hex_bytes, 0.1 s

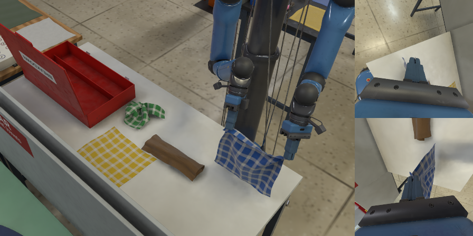R 222 1021 943, -14 87 -48, 49 48 73, 3. L 414 1018 805, -15 87 -47, -92 -30 -27, 2. Base. Camera 1305, 2 72 69, 100 -3 0

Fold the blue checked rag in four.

8147F77B88267FD85AF0282C8537F17D980F851FFF800800800
